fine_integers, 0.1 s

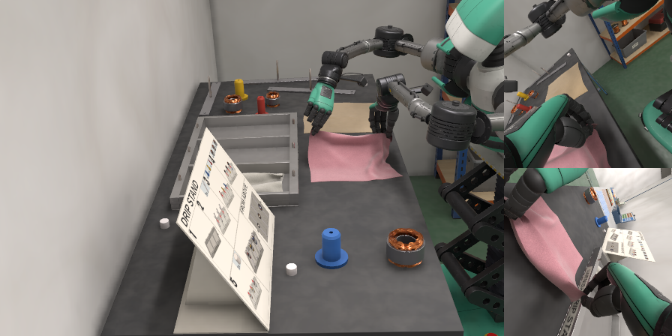R 560 -170 89, 42 -8 -90, 20 98 1, 0, tips 15 41 124, 16 55 125, 7 44 65, -10 42 58, -21 41 53. L 345 -119 68, 0 1 -100, 20 98 0, 0, tips 14 -47 121, 19 -57 125, 3 -58 125, -13 -52 121, -27 -53 109. Base. Camera 928 1461 845, -9 -88 -46, -99 14 -7
55981,-17021,8896,2735,26871,-521,0,1473,4054,12364,1618,5510,12536,690,4409,6487,-999,4203,5777,-2148,4065,5271,34490,-11918,6757,-3081,-31247,-78,0,1400,-4673,12149,1918,-5707,12516,328,-5777,12533,-1277,-5194,12119,-2723,-5304,10922,0,0,0

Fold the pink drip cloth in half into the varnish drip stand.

55623,-18437,7201,2732,26881,-529,0,1526,4678,12173,1717,4860,12322,688,4422,6438,-1011,4208,5738,-2106,4067,5284,34207,-13171,5095,-3080,-31274,-38,0,1945,-7171,10757,1963,-3866,11712,422,-4810,12114,-1274,-5184,12115,-2714,-5300,10923,-2,3,-1
